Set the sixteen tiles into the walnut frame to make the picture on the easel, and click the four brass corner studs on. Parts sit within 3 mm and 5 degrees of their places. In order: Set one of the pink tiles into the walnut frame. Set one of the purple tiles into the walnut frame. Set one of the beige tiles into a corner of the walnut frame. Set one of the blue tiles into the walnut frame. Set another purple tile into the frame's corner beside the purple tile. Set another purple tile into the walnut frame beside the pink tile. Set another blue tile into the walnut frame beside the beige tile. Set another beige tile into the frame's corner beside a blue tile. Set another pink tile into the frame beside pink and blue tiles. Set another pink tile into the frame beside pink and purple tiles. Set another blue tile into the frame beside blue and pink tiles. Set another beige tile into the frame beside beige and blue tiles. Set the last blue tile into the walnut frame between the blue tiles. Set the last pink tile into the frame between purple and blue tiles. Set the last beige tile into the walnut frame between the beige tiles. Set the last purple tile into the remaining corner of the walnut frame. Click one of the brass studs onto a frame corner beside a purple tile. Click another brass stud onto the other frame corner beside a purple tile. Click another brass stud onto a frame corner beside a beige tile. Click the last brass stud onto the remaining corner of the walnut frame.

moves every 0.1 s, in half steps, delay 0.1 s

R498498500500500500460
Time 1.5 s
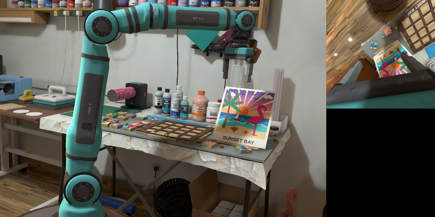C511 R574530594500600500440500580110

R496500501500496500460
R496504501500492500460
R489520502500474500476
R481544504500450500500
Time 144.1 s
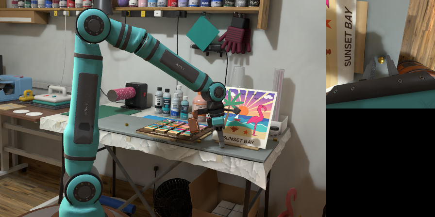C511 R566601596524597497486500401030

R498500500
hold
R498498500500500500486
hold
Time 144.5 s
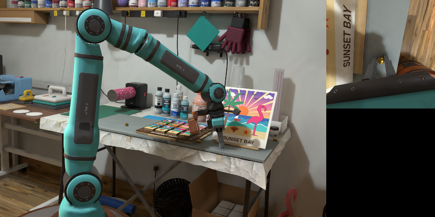C511 R566602596524597497486500401022

hold
hold
R498494500
R498480500
R498462502
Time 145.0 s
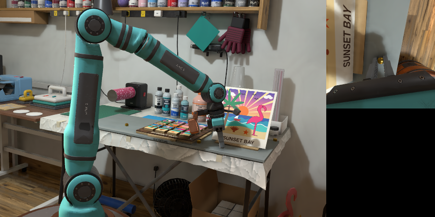C511 R566602596523597497486500401016

R493448503500498500500
R488442509
R471448528500494500500
R451460552500490500500
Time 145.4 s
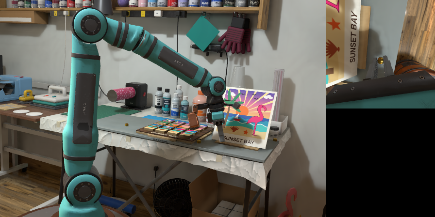C511 R565594596523597497486500401016

R433474585500486498500
R423486614500484500500
R425494639500482500500
R432498655500480500500
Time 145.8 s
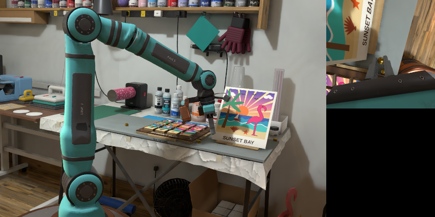C511 R555590610524597498494500400016

R444498664502480500500
R457498669502480500500
R477498673502480500500
R493500675502480500500
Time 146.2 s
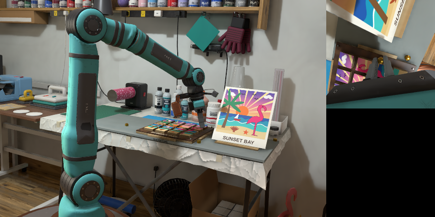C511 R547590636524597500504499400016

R521500667502482500500
R548500650502482500500
R572502609502482500500
R582508562502484500500
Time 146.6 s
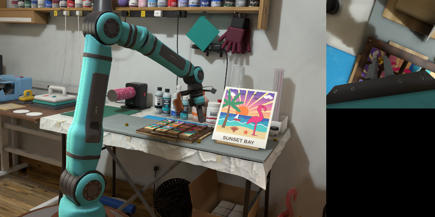C511 R551590661524597503514499401016

R568512524502488500500
R547514502
R523512497
R509510496
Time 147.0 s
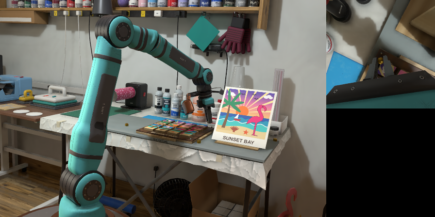C511 R561592666523597505520500402016

hold
hold
hold
hold
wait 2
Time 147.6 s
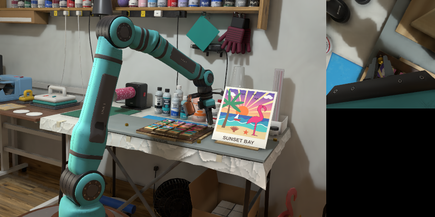C511 R562594666523597505520500402016

R500498498
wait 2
R506502499
R512506501
R514510501
R510512500
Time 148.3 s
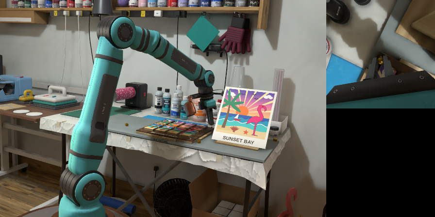C511 R564595666523597505520500402016

R504512499
R500512498
R500510498
R500506500500500500510
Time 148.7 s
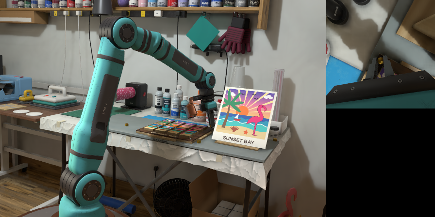C511 R565597666523597505520500402016

R500502500500500500507
R498500500
hold
R498496498
R497486497
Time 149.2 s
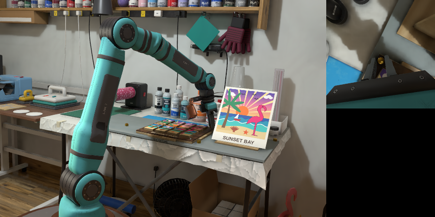C511 R565598666523597505520500402023

R495476497
R490476498
R490484498500500500476
R492494498
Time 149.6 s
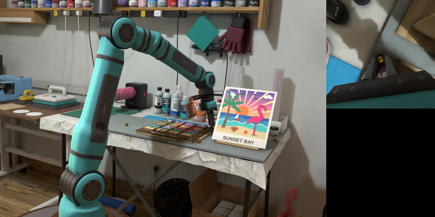C511 R564596666523597505520500402023

R497504497
R498516498
R500526498
R502532500
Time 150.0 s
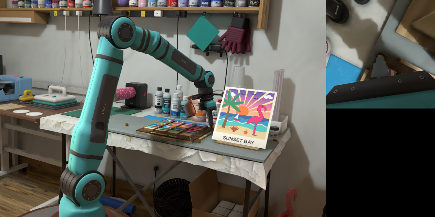C511 R563596666523597505520500402000

R504538501
R504540499
hold
hold
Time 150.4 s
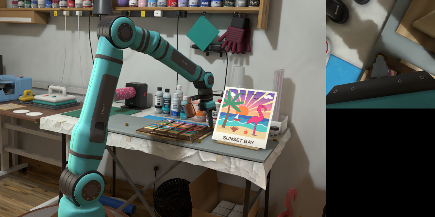C511 R563596666524597506520500402000

hold
R502528498
R500514498
R500500498
R498486498500498502530
R495476497500494500500
R484470496500490500500
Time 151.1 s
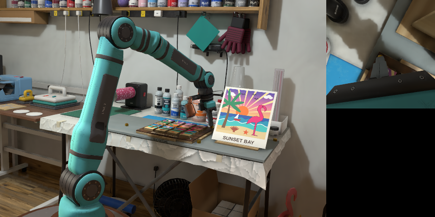C511 R563596666523597505521500402010

R460464489499486504500
R433468479498484508500
R405478456497486512500
R390486432497492514500
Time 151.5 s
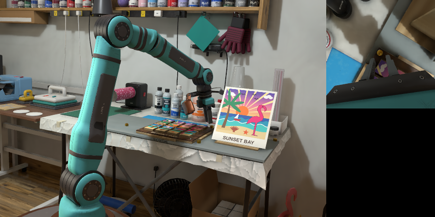C511 R559592665521598506527500404030

R400494397495502513500
R423496370494514515500
R459498349496530516500
R488500337496548516500
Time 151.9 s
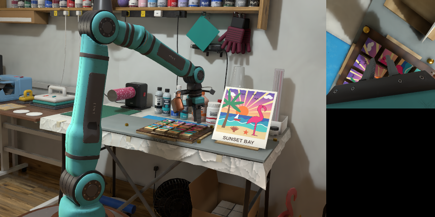C511 R543590651515599504528500404030

R511502336498566516500
R522506339498580516500
R518516357501586515500
R509522381501584513500
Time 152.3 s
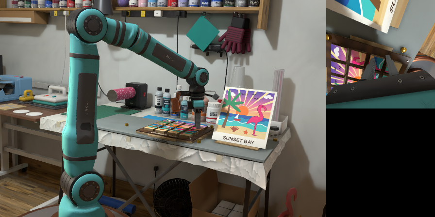C511 R542591626506600501498501400030

R498524418500570508500
R495522450499550506500
R495518476499530504500
R496512489500514502500
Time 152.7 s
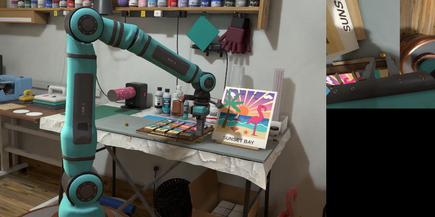C511 R543594611501600500459500409030

R497506495
hold
hold
hold
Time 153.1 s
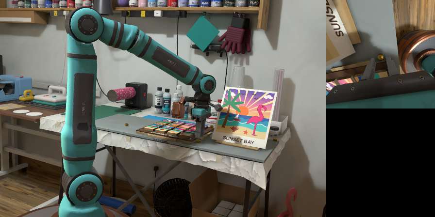C511 R543596609500600500453500412030

R498514500
R496526499
R496534499
R496530499
R498520500
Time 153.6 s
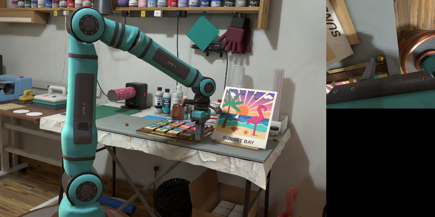C511 R543599609500600500453500412030

R498512500500500500491
hold
hold
hold
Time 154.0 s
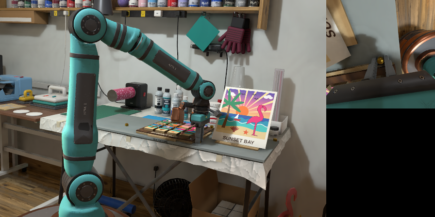C511 R542602609500600500453500412021

R498498500500500500487
hold
R498494500
R498480498
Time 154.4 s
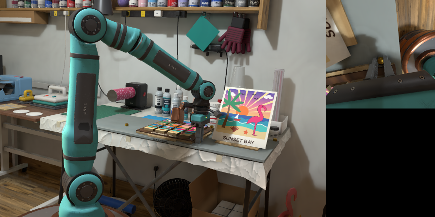C511 R542603609500600500453500412017

R498462500
R497448503
R493442513
R484448535
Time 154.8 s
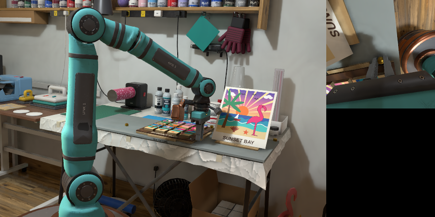C511 R542598610500600500453500412017

R472460561
R456476595
R444486619
R436492637
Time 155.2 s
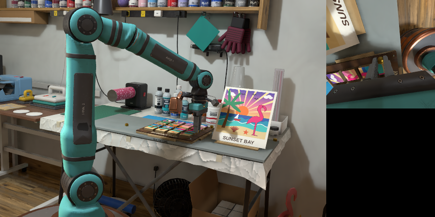C511 R539592618500600499453499412017

R432496646
R430498652
R430498654
R430498654
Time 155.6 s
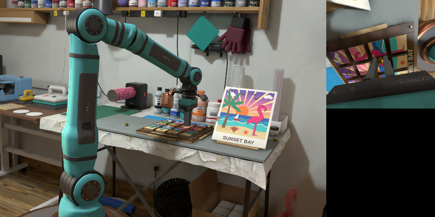C511 R529591640500600499453499412017

R428500654
R430498654
R430500654
R430498652
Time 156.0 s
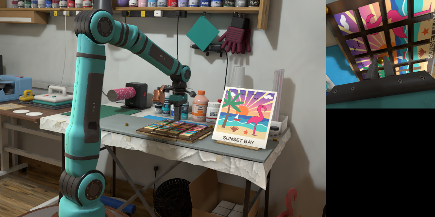C511 R519591665500600499453499412017

R432500646
R440502630
R449508605
R465512574
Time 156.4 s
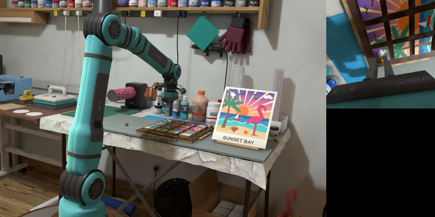C511 R509591688500600499453499412017

R480514545
R489512520
R496510507
hold
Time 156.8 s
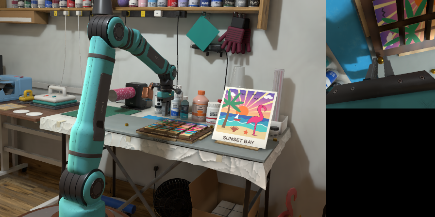C511 R504593698500600499453499412017

hold
hold
hold
R505502495
R510506492
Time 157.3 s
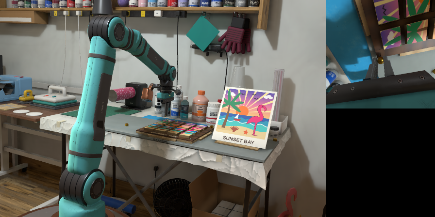C511 R504594698500600500453500412017

R512510492
R508510494
R505512495
R501512496
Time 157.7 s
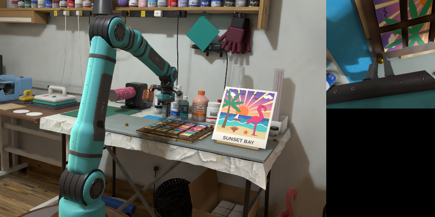C511 R506596698500600500453500412017

R501510496
R500506498500500498510
R500504498502500498507
hold
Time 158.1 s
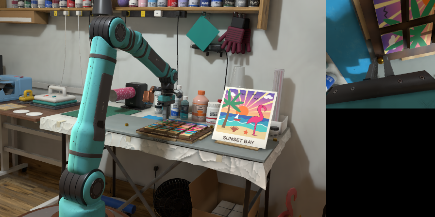C511 R506598697500600500453499412020

hold
R498494498500500500500
R498484498
R498474498
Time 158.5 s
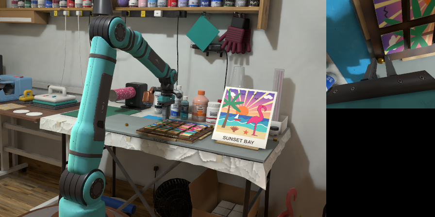C511 R506598697500600500453500412024

R500474498
R500482498500500500476
R500494498
R498502498
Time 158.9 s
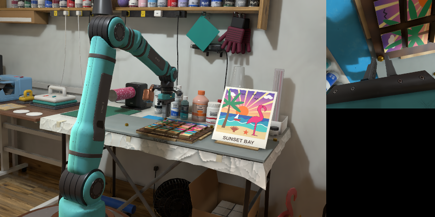C511 R506595697500600500453500412022

R498514498
R498524498
R498532498
R500540498
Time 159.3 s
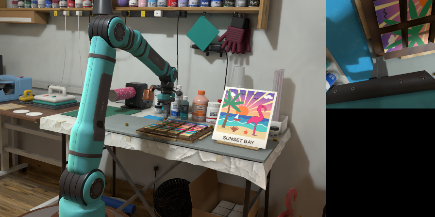C511 R506596698500600500453500412000

R500540498
hold
hold
hold
R498528498
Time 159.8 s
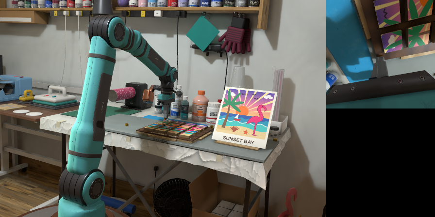C511 R506596697500600501453501412000

R498514498
R498500498
R498484498500500500530
R495476495
R486468491
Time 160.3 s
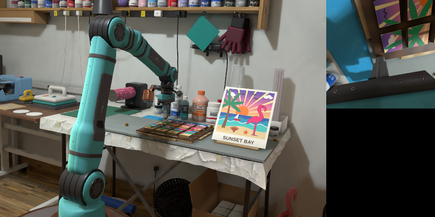C511 R506596697500600500453500412010

R464466477
R441470464
R410478447
R386486435
